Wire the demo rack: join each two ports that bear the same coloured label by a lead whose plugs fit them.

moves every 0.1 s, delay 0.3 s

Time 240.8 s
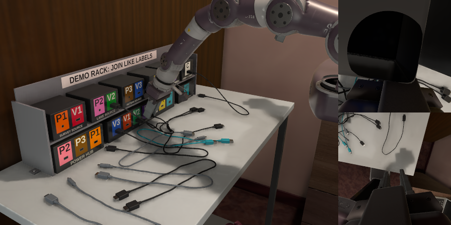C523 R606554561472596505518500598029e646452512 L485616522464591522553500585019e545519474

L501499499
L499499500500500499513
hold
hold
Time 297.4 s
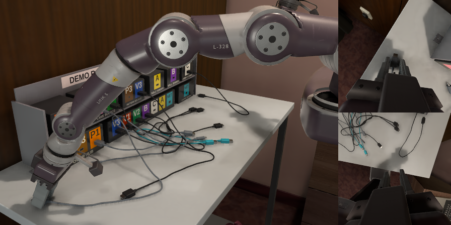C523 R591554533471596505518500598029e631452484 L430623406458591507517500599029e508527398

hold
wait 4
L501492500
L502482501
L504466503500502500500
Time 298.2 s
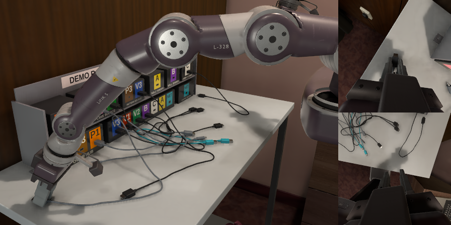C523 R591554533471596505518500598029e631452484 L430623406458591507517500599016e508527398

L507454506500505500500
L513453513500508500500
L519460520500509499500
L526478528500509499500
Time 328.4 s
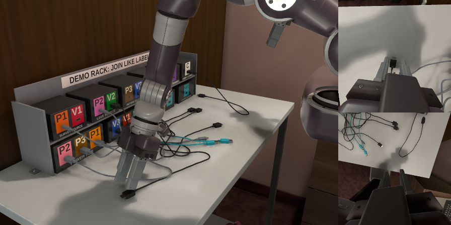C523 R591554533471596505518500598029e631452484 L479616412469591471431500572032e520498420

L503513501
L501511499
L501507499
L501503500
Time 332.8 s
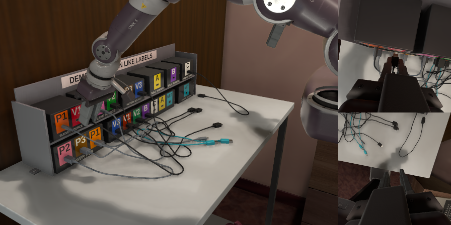C523 R591554533471596505518500598029e631452484 L448592452464591522552500585019e520496419

L494500504
L493500505501500501500
L490499507
L487499508501500502500
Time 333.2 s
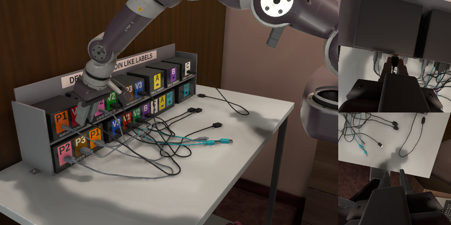C523 R591554533471596505518500598029e631452484 L445593453464591522552500585019e518499420

hold
hold
L497499501501500502500
L503499498501500501500
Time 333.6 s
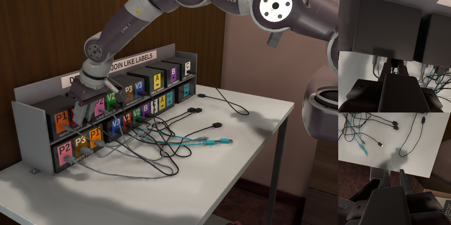C523 R592553533471596506518500598029e631452484 L443593454465591522552500585020e517503421

L504499498
hold
hold
L503499498500500499513
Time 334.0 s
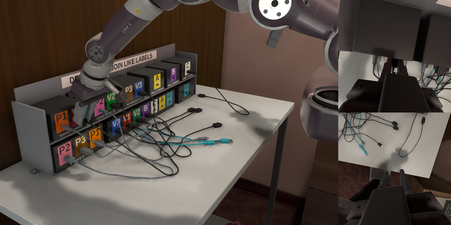C523 R591554534472596505518500598029e631452484 L443593454464590523553500585019e518501420

hold
hold
hold
L502497499
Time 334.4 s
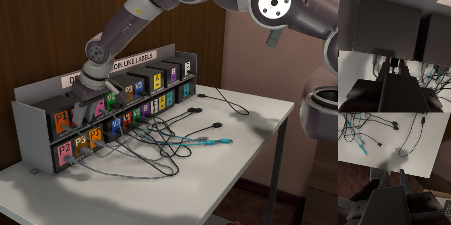C523 R591554533472596505518500598029e631452484 L444593454464591523553500585032e518501420

L506490497
L513482493500501500500
L530479488500508500500
L543482487500515500491
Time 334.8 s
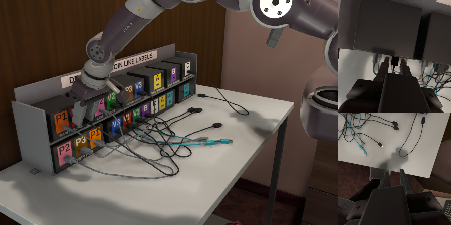C523 R591554533471596505518500598029e631452484 L444592454464591523553500585032e518500420

L541488496500517500500
Re499499501 L534495507500517500500e514490498
L529499512500517499500
L530500514499518499500
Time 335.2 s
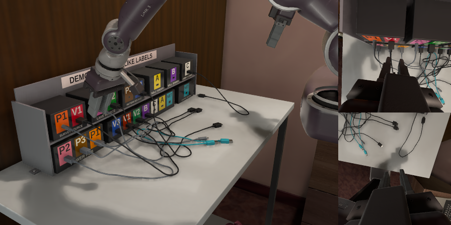C523 R591554533472596505518500598029e631452484 L458584450467590528564500576023e524487416

L540498521500523500500
L550498527500529500500
L555498530500531500500
L555499531500532499500
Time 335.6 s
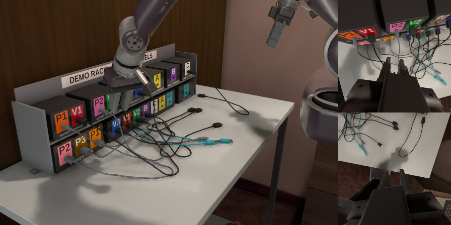C523 R591554533472596505518500598029e631452484 L469584455475591534580500560023e530482416

L555500531501532499500
L554500530501532499500
L554499529500532499500
L554502528500532499500
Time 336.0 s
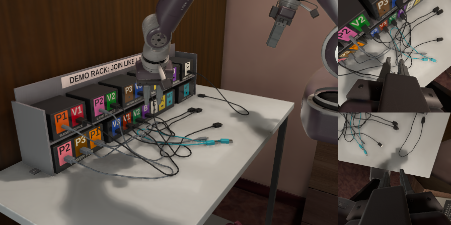C523 R591554533471596505518500598029e631452484 L492583468492591541598501518023e537480421

L552512527501532500500
L547524523501532500500
L535537516500532499500
L523548509500532499500
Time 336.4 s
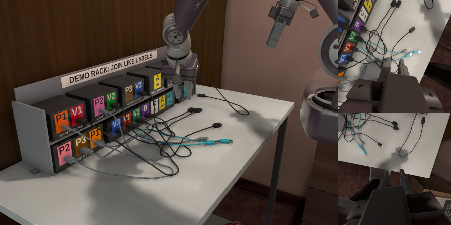C523 R591554533472596505518500598029e631452484 L518585483515591539593500464023e544480429

L513549503501532500500
L508543499501531500500
L505531497501526500500
L504520497501519500500
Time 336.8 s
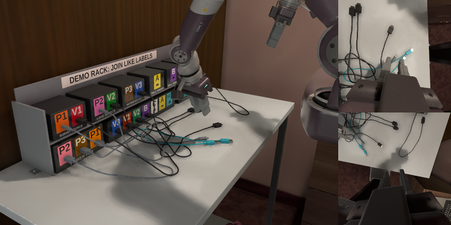C523 R591554534471596505518500598029e631452484 L531599490530591529570499429023e543493441

L502510498500510500500
L501504499500504501500
hold
hold
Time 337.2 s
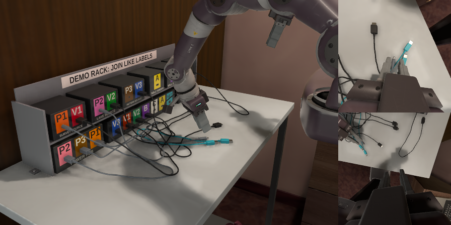C523 R591554534471596505518500598029e631452484 L533615489540590515535500406023e540509447

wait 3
L500500499
hold
L500499499
hold
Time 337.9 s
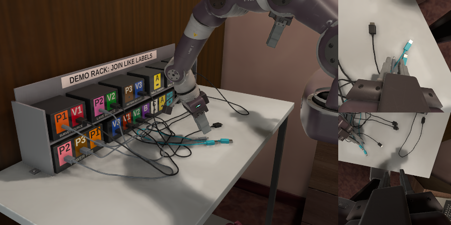C523 R591554534471596505518500598029e631452484 L533615489540591514533500406023e540510448

hold
L496504498
L492509497
L494512497
L499513498
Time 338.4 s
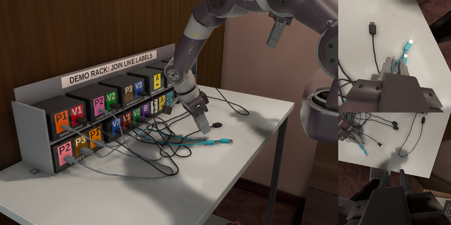C523 R591554534471596505518500598029e631452484 L533615489540591514533500406023e540510448

L501510498
L501506498
L500503499
hold
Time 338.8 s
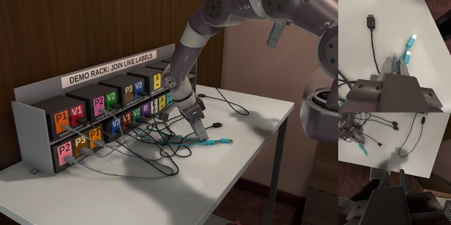C523 R591554534471596505518500598029e631452484 L531621489540591514533500406023e538515448

hold
L500499499500500500477
hold
hold
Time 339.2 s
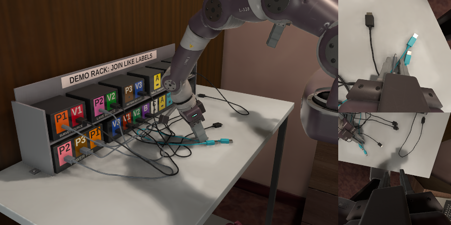C523 R591554534471596505518500598029e631452484 L531623489540591514533500406023e538517448

hold
hold
L501500499
hold
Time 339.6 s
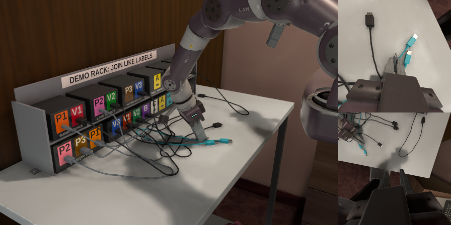C523 R591554534471596505518500598029e631452484 L531623489540591514533500406010e537517448

hold
L501493499
L500486499500498500500
L499477501500492500500
L498471502500484499500
L495469503500476499500
L491470505500471500500
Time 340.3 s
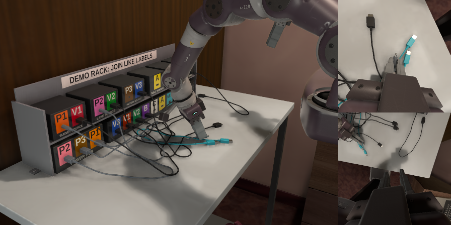C523 R591554534471596505518500598029e631452484 L531620489539591514535500406010e538514448

L487470507500469500500
L485472506500469500500
L480476505500469500500
L475479504500469500500
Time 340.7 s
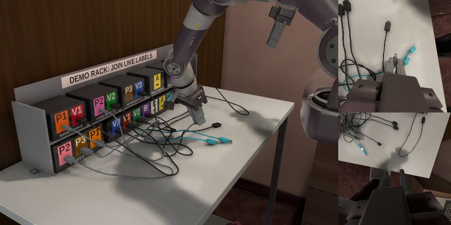C523 R591554534471596505518500598029e631452484 L529609490534591525560500420010e540501443

L472482503500469500500
L471483502500469500500
L471485502500469500500
L470487502500469500500
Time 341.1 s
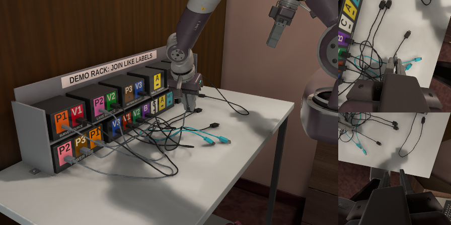C523 R591554534471596505518500598029e631452484 L521598493518591538590500457010e542492439

L468491503500469500500
L469494504500469500500
L475496504500475501500
L482499503500481501500
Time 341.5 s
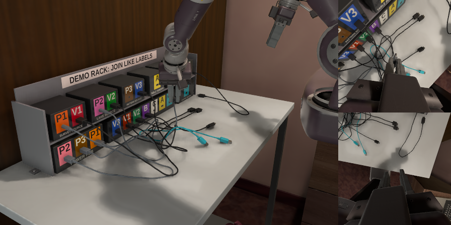C523 R591554533471596505518500598029e631452484 L506590495496591542600499510010e542487437

L485500503500484500500
L485500503500484500500
L485501502500484500500
L485502502500484501500
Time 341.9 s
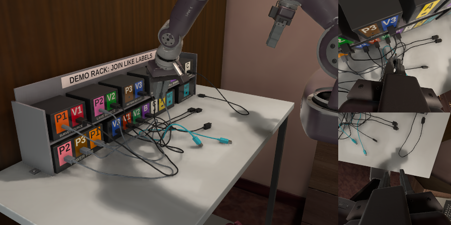C523 R591554534471596505518500598029e631452484 L494589496480590538588500547010e541488440

L485503503500484501500
L486503503500484500500
L487503503500483500500
L488502502500483500500
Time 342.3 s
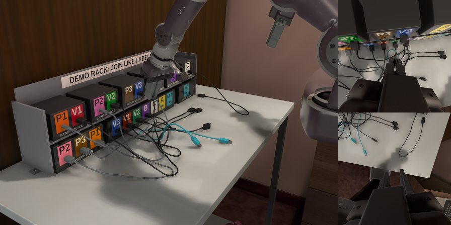C523 R591554533471596505518500598029e631452484 L487590498472591532575500566010e539491443

L492501501500489500500
L497500500
hold
L501499498500499500500
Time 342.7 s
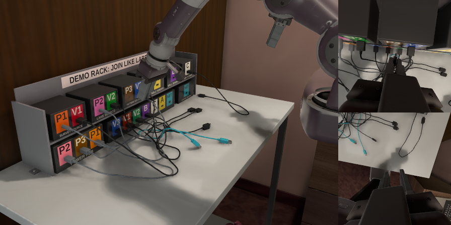C523 R591554534471596505518500598029e631452484 L481591500465591524556500583010e539496446

hold
L500499499
hold
hold
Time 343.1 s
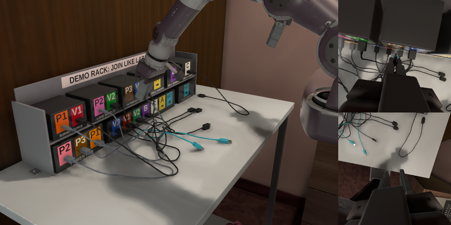C523 R591554533471596505518500598029e631452484 L480592500464591522552500585010e539497447

hold
hold
hold
hold
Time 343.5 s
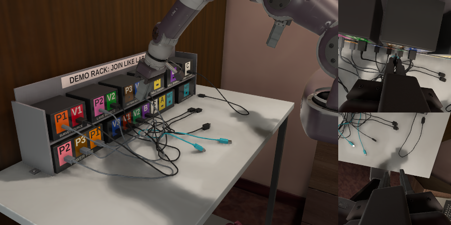C523 R591554534471596505518500598029e631452484 L480592500464591522552500585010e538497447

hold
hold
hold
hold
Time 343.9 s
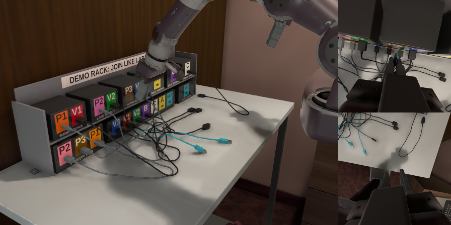C523 R591554534471596505518500598029e631452484 L480592500464591522552500585010e538497447

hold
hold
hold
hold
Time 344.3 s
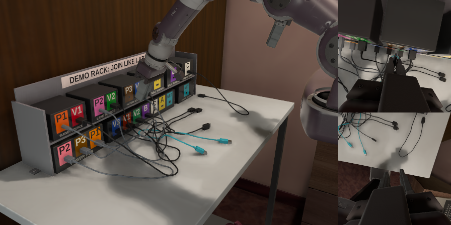C523 R591554534471596505518500598029e631452484 L480592500464591522552500585010e538497447

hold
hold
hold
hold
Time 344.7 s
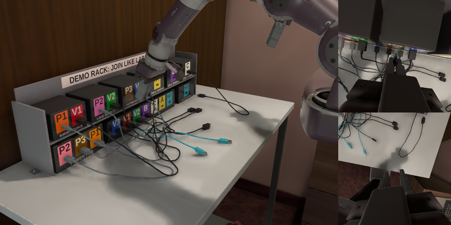C523 R591554534471596505518500598029e631452484 L480592500464591522552500585010e538497447

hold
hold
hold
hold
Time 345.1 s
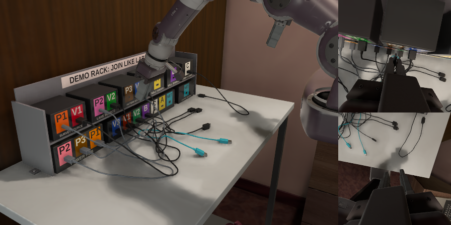C523 R591554534471596505518500598029e631452484 L480592500464591522552500585010e538497447

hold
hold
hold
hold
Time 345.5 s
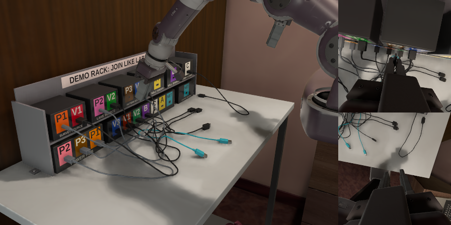C523 R591554534471596505518500598029e631452484 L480592500464591522552500585010e538497447

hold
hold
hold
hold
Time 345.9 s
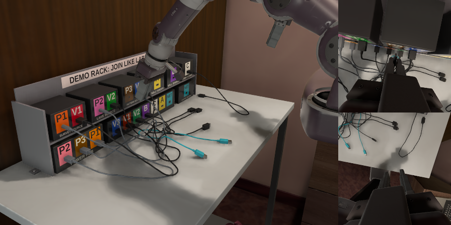C523 R591554534471596505518500598029e631452484 L480592500464591522552500585010e538497447

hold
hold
L500499499
L495498498501500502500
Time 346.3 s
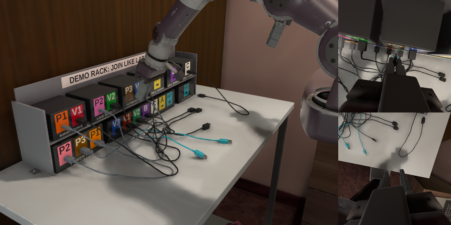C523 R591554534471596505518500598029e631452484 L480592500464591522552500585010e538497447

L491498498502500503500
L491499499502500502500
L494500501
L495501502
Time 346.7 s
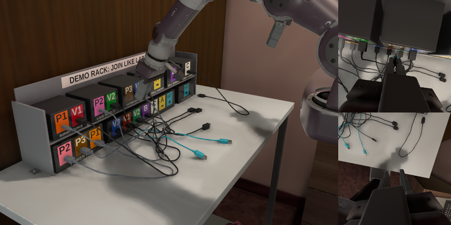C523 R591554534471596505518500598029e631452484 L480592500464591522552500585010e538497446

L495502502
L494499503501501501500
L492497504
L489498506501500502500
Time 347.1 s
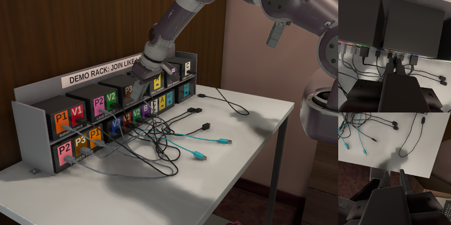C523 R591554533471596505518500598029e631452484 L476592501462589524552500585010e537499446

L488498507
L490498505
L493498503
L499498499
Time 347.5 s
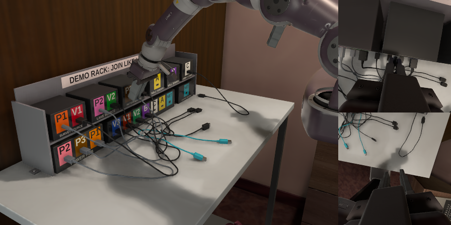C523 R591554533471596505518500598029e631452484 L473592502462589524553500585010e536503447

L504498496501500501500
L505498495
hold
hold
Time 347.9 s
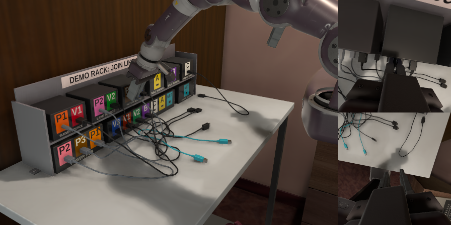C523 R591554533471596505518500598029e631452484 L473592503461589524553500585010e535503447

hold
L503498497
L501499498499500499513
L500499498
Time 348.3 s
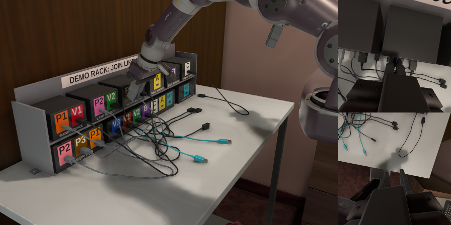C523 R591554534472596505518500598029e631452484 L473592503461588525553500585010e536501447

hold
hold
R499500501500500500503 L501498499
R494504507 L508490495
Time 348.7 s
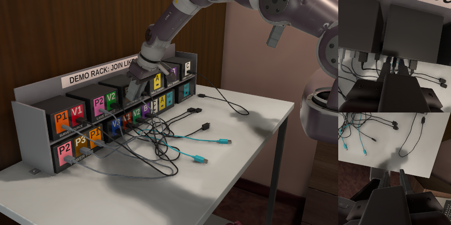C523 R591554533471596505518500598029e631452484 L473592502461589524553500585023e536502447

R488508516 L516482489
R480514528501501501500 L527478478
R473519538501502501500 L535478467499501499507
R470522542501503502500 L533479456498502497500
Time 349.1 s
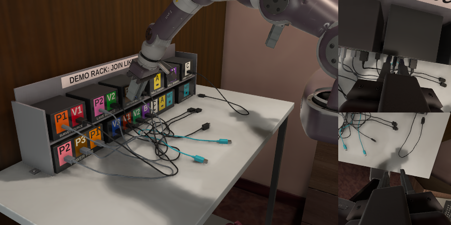C523 R590555535472596505518500598032e630452486 L474590501461589524553500585023e537499446

R468522543501504503500 L525481448498503497500
R468521543501504503500 L519482445498503497500
R468521543502504503500 L517481443498503497500e509467468
R469522543502504503500e486516521 L517481443497503497500e509468468
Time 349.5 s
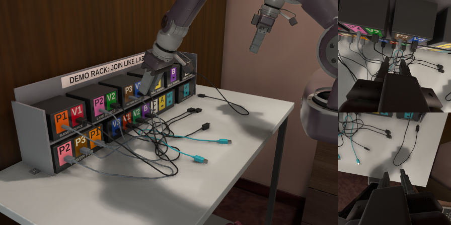C523 R580562548471596506520500598032e620459504 L486582491462589524554500584031e544482438

R469522543502504503500e479537530 L516481444497504497500e513474467
R469525542501504503500e479543530 L516482444498504497500e516479464
R471528540502504503500e480544529 L515481444498503497500e519481464
R476536535502504503500 L515481443498503497500e521481466
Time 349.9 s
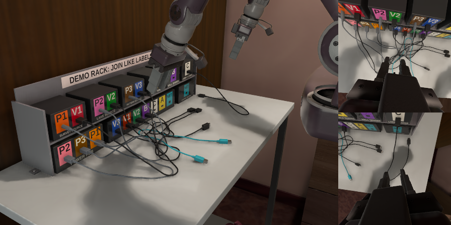C523 R564573570468594509526500596032e609472520 L495573465467591524558500581030e549466423

R481544527502505503500 L516482442498503497500
R485550519503505503500 L516482443497503497500
R488552513503504503500 L516482444497503497500
R486544512502504503500 L514484449497503498500
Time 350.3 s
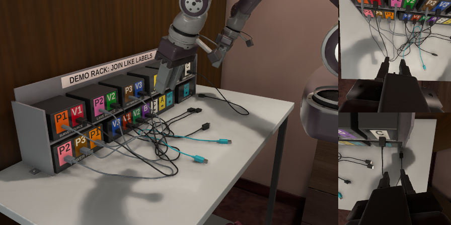C523 R551587587466593510531501595032e600492533 L502564441471593523563500578030e558457407

R482534513502504503500 L512487457497503498500
R483522511502503502500 L509491468497502498500
R487511509502503502500 L506494478498502498500
R492504506 L503497487
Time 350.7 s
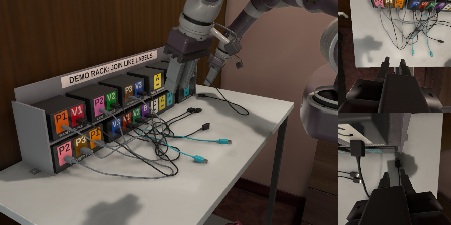C523 R545609594463592514537501593032e595513539 L509557418475594522566500575030e570452396

hold
R499498500 L501499498
hold
hold
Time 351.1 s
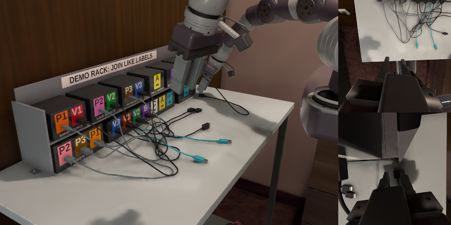C523 R539616598462591517541500591032e593525540 L512554409478595521569500573030e574451393

R501499499
R502500499
R504504500500499500500
R507509501
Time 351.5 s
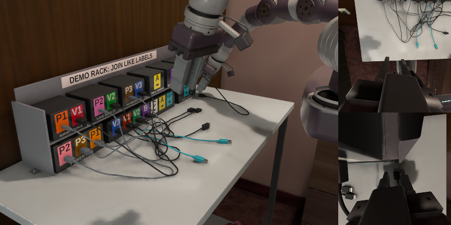C523 R538616599461591518541500591032e592525540 L512554408479595521569500573030e574451393

R506512501500499500500
R502512500
R501510499
R501506498
